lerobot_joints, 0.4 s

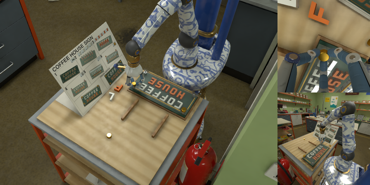R joints 13 13 -8 118 2 49 164, 415 -132 68, -1 0 -100, -99 10 1, 20, tips 0 -18 146, 15 9 147, -16 9 146. Torso joints 485. Base. Camera 1220 398 1209, -53 -33 -79, -54 84 1
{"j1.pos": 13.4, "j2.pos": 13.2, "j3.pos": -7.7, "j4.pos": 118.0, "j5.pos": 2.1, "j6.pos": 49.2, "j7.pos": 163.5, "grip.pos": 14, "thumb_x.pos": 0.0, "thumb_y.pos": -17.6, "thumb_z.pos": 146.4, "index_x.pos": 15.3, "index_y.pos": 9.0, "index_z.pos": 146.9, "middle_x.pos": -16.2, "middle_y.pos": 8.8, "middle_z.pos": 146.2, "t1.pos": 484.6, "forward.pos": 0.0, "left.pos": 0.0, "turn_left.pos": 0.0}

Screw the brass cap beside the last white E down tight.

{"j1.pos": 17.3, "j2.pos": 13.1, "j3.pos": -3.3, "j4.pos": 117.9, "j5.pos": 0.7, "j6.pos": 49.3, "j7.pos": 155.0, "grip.pos": 17, "thumb_x.pos": 0.0, "thumb_y.pos": -20.2, "thumb_z.pos": 146.8, "index_x.pos": 16.3, "index_y.pos": 10.0, "index_z.pos": 147.0, "middle_x.pos": -17.3, "middle_y.pos": 10.0, "middle_z.pos": 146.2, "t1.pos": 483.5, "forward.pos": 0.0, "left.pos": 0.2, "turn_left.pos": 0.0}
